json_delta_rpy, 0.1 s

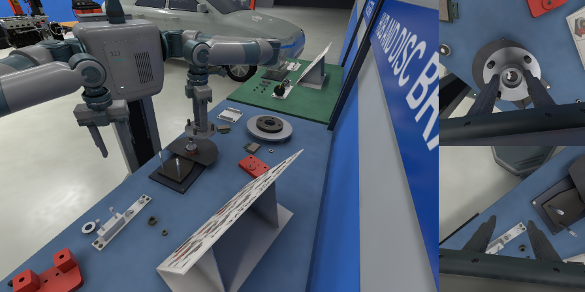R 422 -199 180, 0 0 -100, 38 93 0, 66. L 464 99 189, 0 0 -100, 97 -24 0, 55. Base. Camera 1021 -265 607, -60 50 -62, 62 78 2

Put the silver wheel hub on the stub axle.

{"right": {"position": {"x": -0.2, "y": -0.3, "z": 0.0}}, "left": {"position": {"x": -5.1, "y": -3.4, "z": -10.2}, "rotation": {"roll": 0.2, "pitch": 0.1, "yaw": -1.2}, "grip": 0.35}}
